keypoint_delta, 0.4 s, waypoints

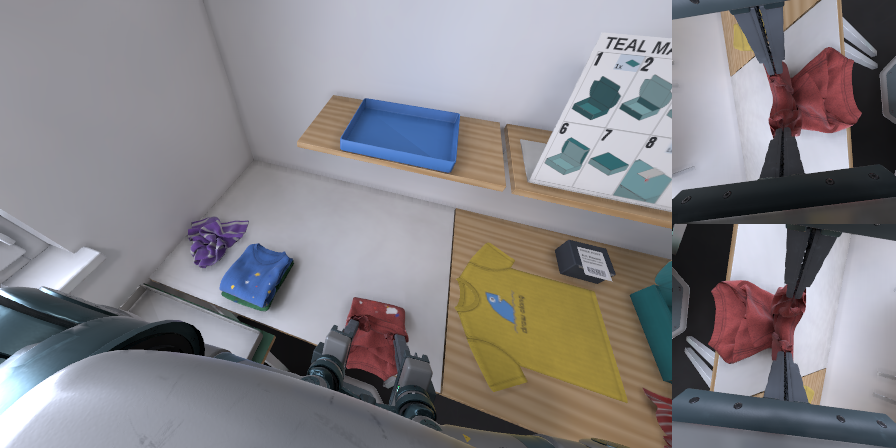R 161 675 145, 11 67 74, 21 -74 64, 2. L 44 674 182, 34 66 67, -20 74 -64, 2. Base. Head 18 52. Camera 1595, 0 79 61, 100 0 0

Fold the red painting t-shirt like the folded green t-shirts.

R495523482503487512500492505 L495523483503488510501494503 B500500500
